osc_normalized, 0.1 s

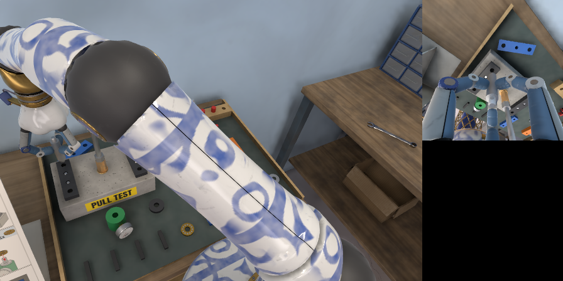R 562 277 920, -1 0 -100, 18 -98 0, 13, tips 0 -15 132, 12 6 132, -13 7 132. Base. Camera 42 229 1453, 56 -40 -73, -47 -88 11

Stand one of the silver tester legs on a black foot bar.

[0.000, 0.000, -0.012, 0.000, 0.000, 0.000, 1.00, 0.000, 0.000, 0.000, 0.000, 0.000, 0.000, 0.000, 0.000, 0.000, 0.000, 0.000, 0.000]
